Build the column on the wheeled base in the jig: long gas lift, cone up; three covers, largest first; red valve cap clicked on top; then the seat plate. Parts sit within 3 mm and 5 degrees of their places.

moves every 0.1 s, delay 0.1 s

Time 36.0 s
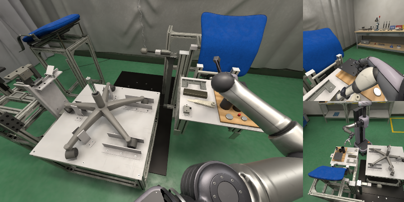C548 R587591366499561579600500502080t513491604i518587605m503587606r489588603e601580267 E465548

R550522459501514500500e501505454
R543530467500511500500
R532532478500507500500
R521528487
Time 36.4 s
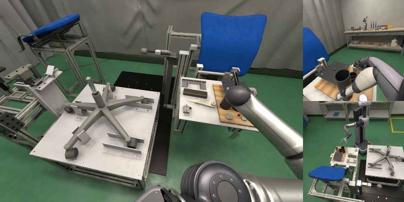C548 R607598351513560579599500484080t513491604i518587605m503587606r489588603e601582251 E465548

R511518494
hold
hold
hold
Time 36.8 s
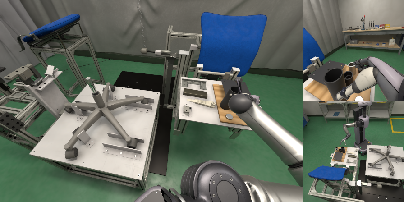C548 R611604348515560579598500482080t513491604i518587605m503587606r489588603e601583246 E465548

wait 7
R498500502
R497500503
hold
R498500501
hold
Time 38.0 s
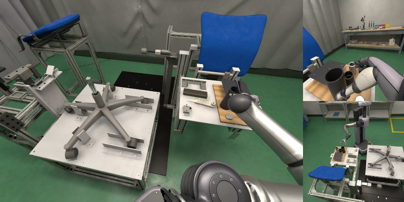C548 R611605349515560579598500482080t513491604i518587605m503587606r489588603e601583247 E465548

hold
R500503505
R501508510
R502515518
R503519524499501500500
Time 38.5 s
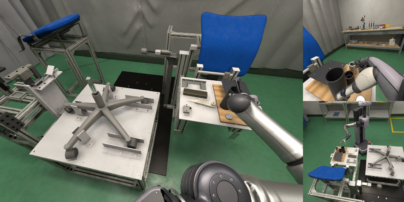C548 R611606350515560579598500482080t513491604i518587605m503587606r489588603e601583248 E465548

R504522527
R504521526
R503518521
R502513516
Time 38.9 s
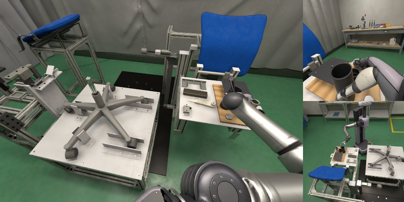C548 R612612357515560578598500481080t513491604i518587605m503587606r489588603e601584256 E465548

R501507510
hold
hold
hold
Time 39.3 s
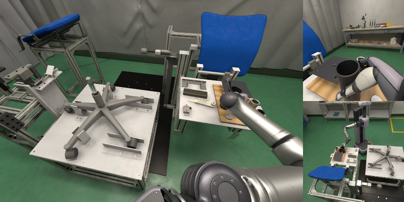C548 R613616362515560578598500481080t513491604i518587605m503587606r489588603e601584260 E465548

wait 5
Rt500508501i500494501m500496500r500496500
hold
Ri500495500m500496500r500496500
Rt500504500i500497500m500496500r500496500
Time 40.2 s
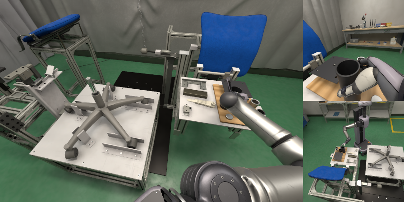C548 R613616362515561578598500481072t513498605i518582606m503584606r489584602e601584260 E465548

Rt500504500i500497500m500496500r500496500
Rt500504500i500496500m500496500r500496500
Rt500504500m500495500r500496500
Rt500504500i500497500m500495500r500496500
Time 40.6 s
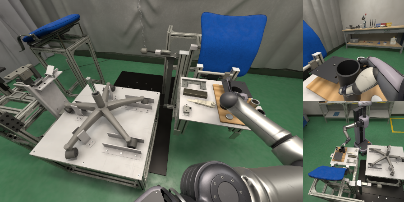C548 R613616362515561578598500481063t513502605i518577606m503579606r489580602e601584260 E465548

Rt500504500i500496500m500495500r500496500
Rt500504500m500495500r500496500
Rt500499500i500497500m500495500r500496500
Rt500501500i500501500m500500499r500494500
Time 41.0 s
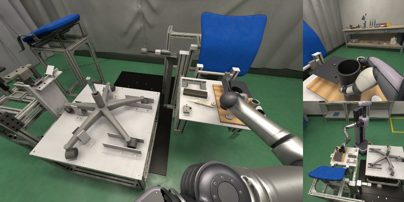C548 R613616362515561578598500481056t513505605i518574606m503574606r489574602e601584260 E465548

Rt500508500i500498500m500499500
Rt501515500i500494500m500498500
Rt501517499i500492500m500496500r500498500
Rm500495499
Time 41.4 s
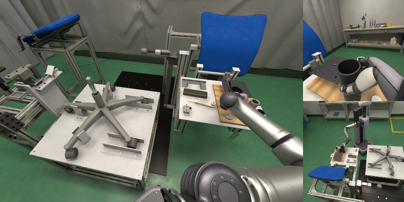C548 R613616362515561578598500481054t513506605i518573606m503574605r489571602e601584260 E465548

Ri499491499m500494499
Rr500497499
R499495500t500515499
R499487500
R499472500
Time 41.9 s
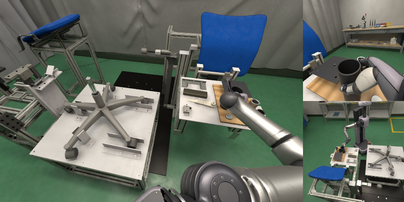C548 R613616362515561578598500481054t513507605i517573605m503573605r489570602e601584260 E465548

R499456500
R496444501500499500500
R491436505500498500500
R480437512500495500500
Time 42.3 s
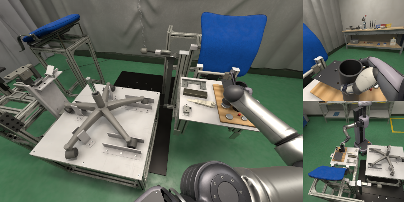C548 R613607363515561578598500481053t513507605i517572605m503573605r489570602e601583260 E465548

R468442520501491500500t499516498r501497500
R454453529500487500500
R443466536500484500500
R435477540500482500500
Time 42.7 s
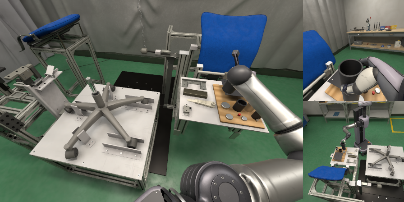C548 R605585368508561579599500489053t513507605i517572605m503573605r489570602e600580267 E465548

R430485541501481500500
R427488539501480500500
R425490537501480500500
R424490533500480499500
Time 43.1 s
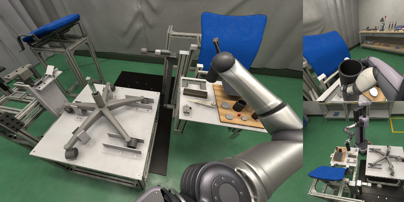C548 R585580380494561579600501507053t512507604i517572605m503573605r489570602e596577281 E465548

R422491530500480500500
R421491526500480500500
R420492523500480500500
R419492520501479500500
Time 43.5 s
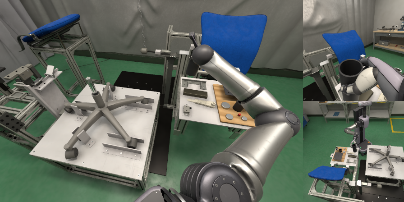C548 R557576392474561575595500532053t512507604i517572605m503573605r489570602e589573294 E465548

R418493517501479500500
R418494513501480500500
R418495510500480500500
R417496507500481500500e464494528
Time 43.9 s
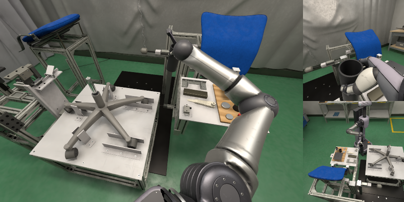C548 R530574398458560568585500553053t512507604i517572605m503573605r489570602e580570305 E465548

R416496504500481500500e462494526
R416497500500481500500e461496524
R417497498500481500500
R417497495500481500500
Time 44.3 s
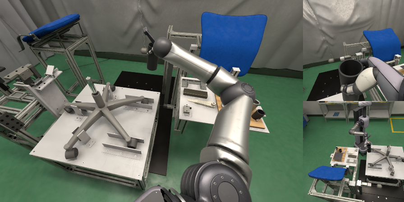C548 R505574400446561558573500568053t512507604i517572605m503573605r489570602e567567314 E465548

R417498492500481500500
R417499489501482500500
R417499487501482501500
R417499485501483501500
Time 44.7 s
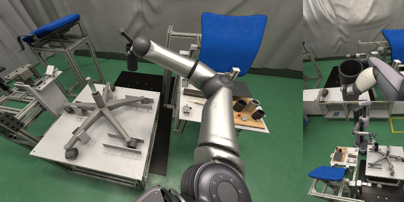C548 R478574398435561545557500582053t512507604i517572605m503573605r489570602e553565320 E465548

R417500483500483500500e446500508
R421500482500484500500e448501504
R425501482500484500500
R437500484500487501500
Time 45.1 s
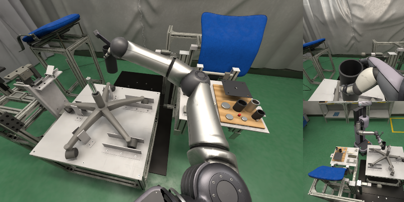C548 R447574393426561530537500593053t512507604i517572605m503573605r489570602e536564323 E465548

R452500487500490500500
R469499491501494500500
hold
hold
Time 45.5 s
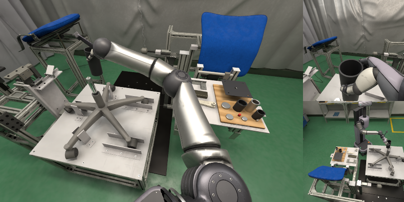C548 R429574388423561520525500597053t512507604i517572605m503573605r489570602e523563322 E465548

hold
hold
hold
Ri501492501r500497500
hold
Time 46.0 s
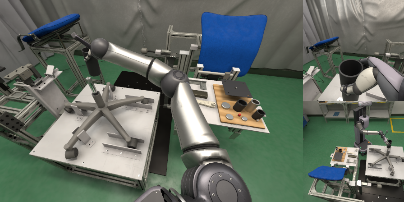C548 R428574388423560519524500597053t512507604i517572605m503573605r489570602e522563322 E465548

hold
hold
hold
hold
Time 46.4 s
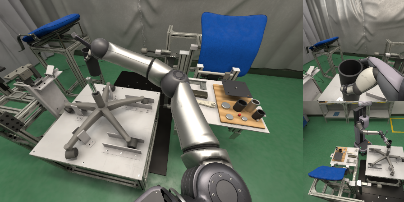C548 R428574388423560519524500597053t512507604i518572606m503573605r489570602e522563322 E465548

R500498497
hold
hold
Rt501515499
hold
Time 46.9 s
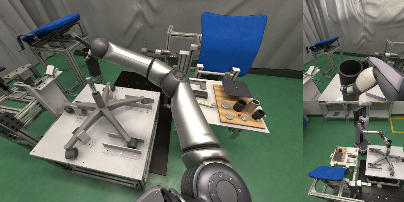C548 R428574388423560519524500597053t512507604i518572606m503573605r489570602e522563322 E465548

R500498498
hold
R499498498
R493499496500499499500
R484499494499499497500
R473499491499500495500
R466501489500500494500
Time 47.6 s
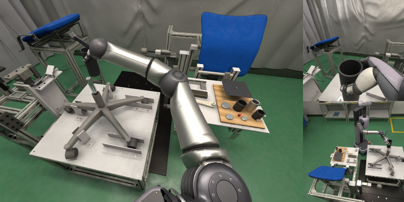C548 R426574387423561519524500597053t513507604i518572606m503573605r489570602e520563322 E465548

R469511490500500495500
R477523492500500496500
R488537495
R495547497i499492499
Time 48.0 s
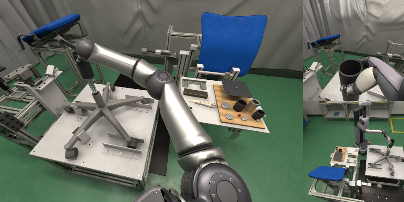C548 R417576385427566518523499597053t513507604i518572606m503573605r489570602e509562319 E465548

R499553498
R500556499e504529503
R500552499
R500546498
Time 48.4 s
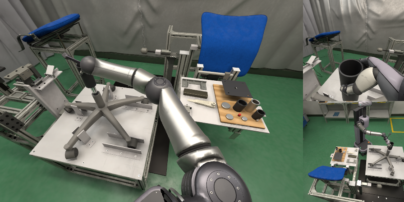C548 R415594384428567518524499597053t513507604i518572605m503573605r489570602e509569320 E465548

R500534498
R500524498
R500516499
R500514499
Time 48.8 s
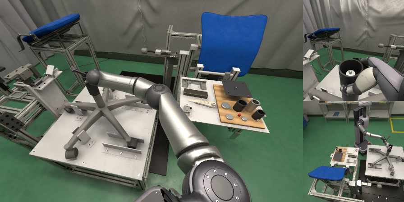C548 R415607384428566518523499597053t513507604i518572605m503573605r489570602e509576320 E465548

R500517498
R500527499
R500539499
R500543499
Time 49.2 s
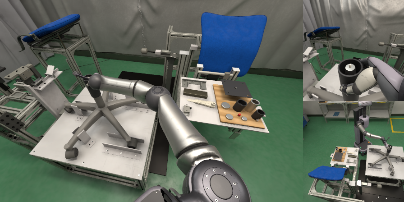C548 R415613384428567518523499597053t514507605i518572605m503573605r489569602e509579320 E465548

R500548498
R500549499
R500544499
R500535499
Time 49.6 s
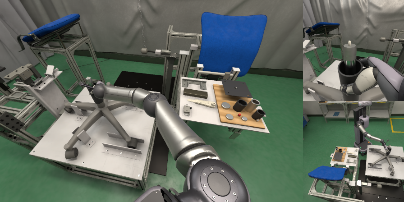C548 R415626384428567518523499597053t513507605i518572605m503573605r489570602e506585318 E465548

R500525498
R500518498
hold
R500504499
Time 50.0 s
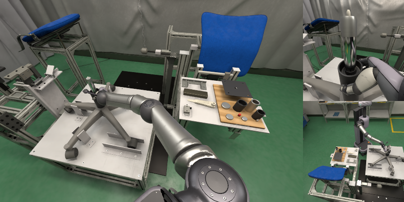C548 R415638384428567518523499597053t513507604i518572605m503573605r489570602e503590315 E465548

hold
Rt498516499m501495500
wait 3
R501501499t499508500i499496500m500497500r500499500
R503501498t500500499i499500500m499500500r500499500
R511499496t500499500i500501500m500502500r500502500e518502508
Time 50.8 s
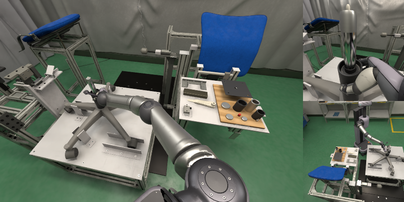C548 R415640384428566518523499597053t514507605i518572605m504573605r489570602e503591315 E465548

R521496494t499497500i500503500m500503500r500503500
R537491493500501500500t499496500i500503500m500504500r500504500
R549487493501503500500t499492500i500507500m500507500r500511500
R561484499500508500500t499488499i500509500m500512500r500513500
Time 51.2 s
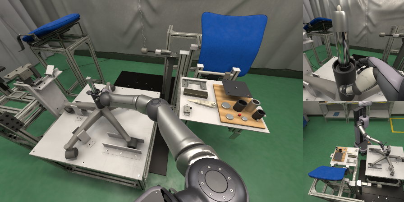C548 R419640383428567518524499597059t514504604i518575605m503576605r489572602e512591318 E465548

R568482507500514500500m500509500
R573480514500519500500i500506500r500507500e555491505
R575480518500521500500t500498500
R576481519501522500500
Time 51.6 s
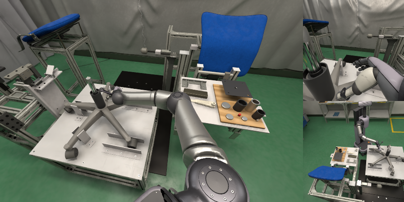C548 R442634384431566528536499593080t513492604i518586605m503587605r489586602e531587322 E465548

R577481518501523500500
R577481516501524500500
R577482514500524500500
R577483511500525500500e539492490
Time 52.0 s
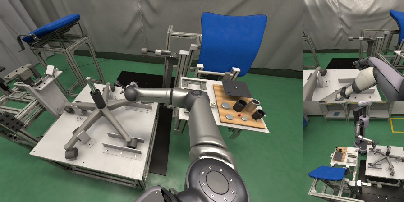C548 R467628391440566545558498581080t513491604i518586605m503587605r489588602e546584322 E465548

R577484509500525500500e536494489
R576485505500525500500
R575486502500525500500
R573487499500524500500
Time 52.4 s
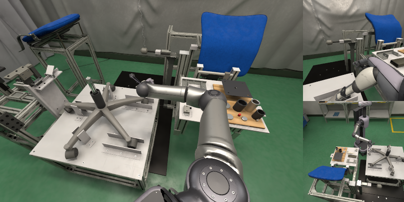C548 R490624395452566558576498564080t513491604i518586605m503587605r489588602e558581318 E465548

R573487497501524500500
R572488494501525500500
R571490491501525500500
R570491488500525500500
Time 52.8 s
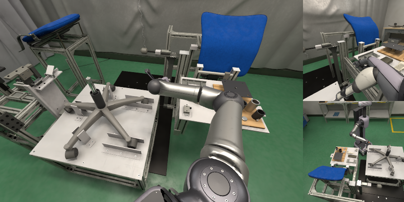C548 R518619395472565570593499538080t513491604i518586605m503587605r489588602e569578313 E465548

R569492485500525500500
R569493482500525500500
R568494480500524500500
R567495477500524500500
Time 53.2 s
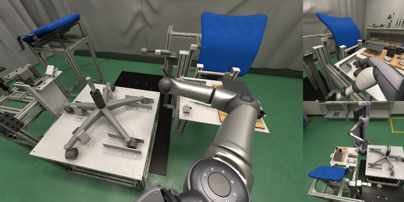C548 R539617392490565575599499514080t513491604i518586605m503587605r489588602e577577307 E465548

R566496475500525500500
R565497472500525500500
R565497470500525499500
R565498468500525500500
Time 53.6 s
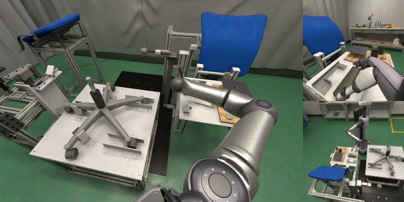C548 R562615384511565575599499486080t513491604i518586605m503587605r489588602e584575300 E465548

R564499465501525500500
R563500462501525500500e518494474
R562501460500525500500
R562501458500524500500
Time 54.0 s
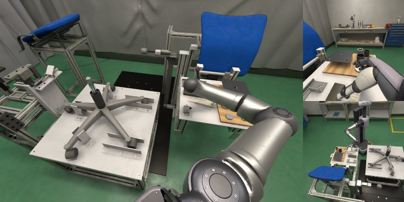C548 R587615372534565568590500456080t513491604i518586605m503587605r489588602e591574292 E465548

R561504457500524500500
R559507459500522500500
R554511464500518500500
R543514474500513500500
